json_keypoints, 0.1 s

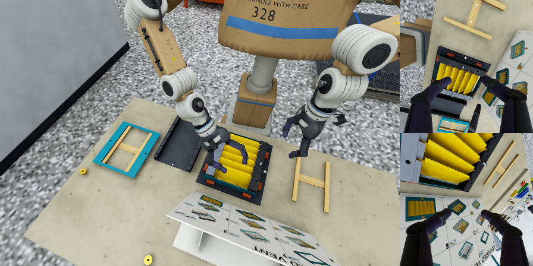R 510 -64 164, 25 64 -73, -34 76 55, 55, tips 0 -36 146, 0 35 146. L 431 85 227, 2 -8 -100, 96 26 0, 55, tips 0 36 146, 0 -36 147. Base. Camera 798 -99 740, -55 -14 -82, -24 97 -1
{"right": {"points": [479.2, -140.2, 251.2, 522.5, -92.5, 143.3, 496.7, -35.4, 184.0], "thumb": [0.0, -36.1, 146.1], "index": [0.0, 35.2, 146.4]}, "left": {"points": [429.4, 94.5, 346.8, 467.8, 95.1, 227.0, 395.0, 75.1, 227.4], "thumb": [0.0, 36.1, 145.8], "index": [0.0, -35.9, 146.9]}, "base": [0.0, 0.0, 0.000]}

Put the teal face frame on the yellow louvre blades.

{"right": {"points": [498.9, -144.8, 270.4, 536.5, -99.8, 159.2, 492.9, -47.8, 190.7], "thumb": [0.0, -36.2, 146.1], "index": [0.0, 35.3, 146.4]}, "left": {"points": [428.8, 95.4, 346.4, 467.8, 95.5, 226.7, 395.1, 75.2, 226.9], "thumb": [0.0, 36.6, 146.2], "index": [0.0, -35.7, 146.9]}, "base": [0.1, 0.1, 0.000]}
